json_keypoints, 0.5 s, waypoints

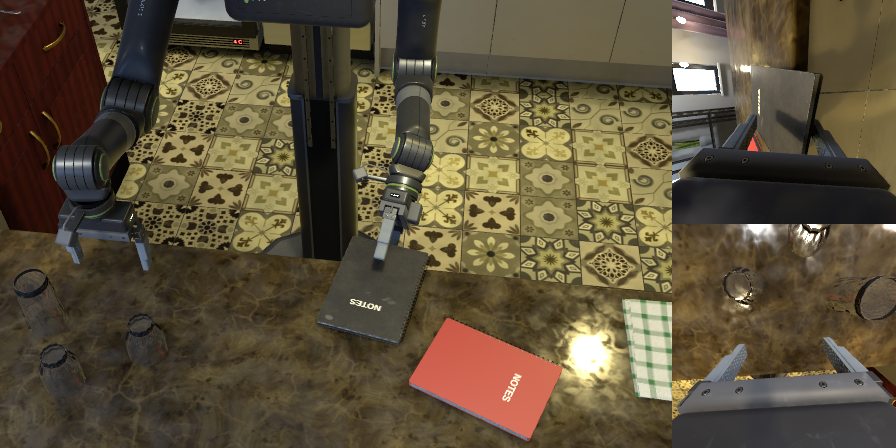R 641 -235 130, 0 0 -100, 0 -100 0, 110. L 483 210 14, 85 -16 -50, -49 9 -87, 76. Camera 1482 296 1175, -67 -12 -73, -15 99 -2
{"right": {"points": [641.1, -235.0, 249.9, 640.8, -170.1, 129.9, 640.9, -300.1, 130.0]}, "left": {"points": [381.3, 229.7, 74.4, 459.8, 214.5, -27.1, 507.0, 205.6, 56.0]}}

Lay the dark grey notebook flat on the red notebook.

{"right": {"points": [640.6, -234.9, 249.8, 640.3, -170.0, 129.8, 640.4, -300.0, 129.9]}, "left": {"points": [383.0, 229.4, 122.8, 470.8, 212.3, 37.7, 499.2, 207.2, 87.6]}}
